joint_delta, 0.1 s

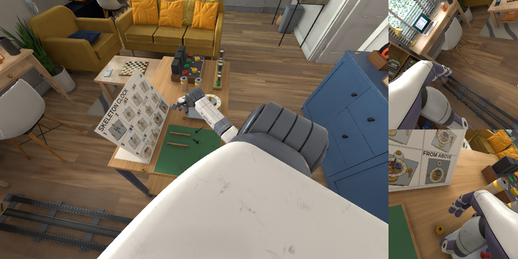R joints 3 25 15 88 19 -61 8, 515 -487 63, 0 0 -100, 93 -36 0, 52, tips 15 13 124, 24 80 125, 6 81 125, -10 40 66, -22 39 59. L joints 95 43 -68 113 68 -98 64, 539 151 493, 0 0 -100, -100 0 0, 96, tips 15 12 123, 21 -106 124, 4 -106 125, -13 -107 122, -28 -104 102. Torso joints 836. Base. Head -52 55. Camera 95 -57 737, 36 -45 -82, -78 -62 0

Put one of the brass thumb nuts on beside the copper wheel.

R499499497488504513492499t500500500i500500500m500500500r500500500l501500500 L500501500500500500500500 B500500500
